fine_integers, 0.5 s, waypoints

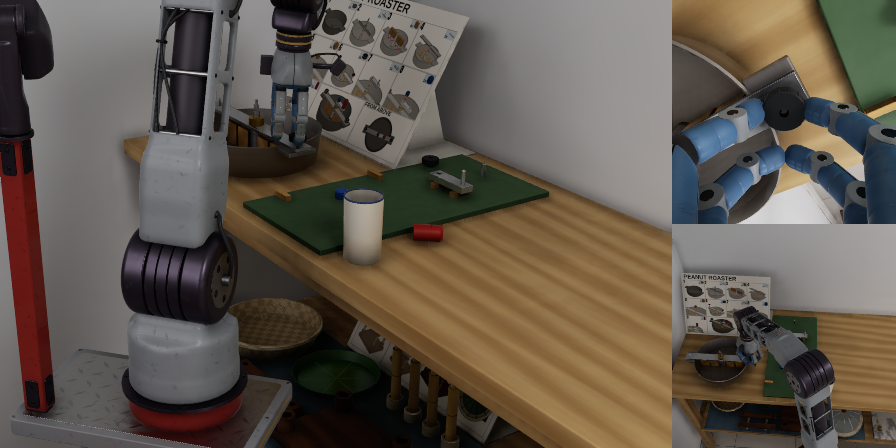R 789 -2 87, -1 7 -100, -93 -37 -1, 24, tips 19 -19 146, 18 20 147, -18 7 143, -18 -7 142. Camera -901 -531 656, 89 23 -38, 26 -97 2
78924,-166,8733,-25636,17330,744,2377,1858,-1934,14636,1842,2043,14664,-1842,719,14257,-1842,-655,14250

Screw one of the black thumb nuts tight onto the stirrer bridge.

78417,-524,8689,-28615,12180,863,2643,1838,-2016,14612,1842,2122,14635,-1842,801,14198,-1842,-721,14212
